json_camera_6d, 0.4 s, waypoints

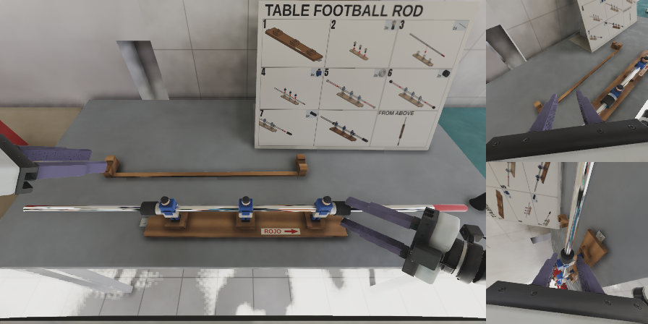R 245 117 484, -71 -27 65, -1 93 38, 48. L -332 -3 463, 40 -2 92, 82 45 -35, 48. Base. Head 0 52. Camera 1350, 0 -62 -79
{"right": {"position": [0.245, 0.117, 0.484], "rotation": [0.707, -0.261, 0.657, -0.007, 0.926, 0.376], "gripper": 0.048}, "left": {"position": [-0.332, -0.003, 0.463], "rotation": [0.405, -0.893, -0.197, 0.822, 0.450, -0.350], "gripper": 0.048}, "base": [0.000, 0.000, 0.000], "head": [0.000, 0.907]}

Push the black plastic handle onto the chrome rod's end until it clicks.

{"right": {"position": [0.283, 0.132, 0.442], "rotation": [0.719, -0.349, 0.601, 0.097, 0.906, 0.411], "gripper": 0.062}, "left": {"position": [-0.332, -0.003, 0.463], "rotation": [0.405, -0.893, -0.197, 0.822, 0.450, -0.350], "gripper": 0.048}, "base": [0.000, 0.000, 0.000], "head": [-0.002, 0.906]}
